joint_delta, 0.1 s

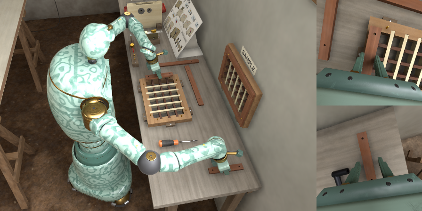R joints 97 57 -95 71 -116 72 -1, 644 -447 37, 37 -1 -93, -3 -100 0, 49. L joints 99 53 -94 132 -143 101 50, 447 198 62, 31 0 -95, 1 -100 0, 29. Torso joints 259. Base. Camera 222 -981 1196, 12 63 -76, 98 -18 1

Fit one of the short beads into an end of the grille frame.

R500500500499500500500500 L491503496502488493506490 B500500500
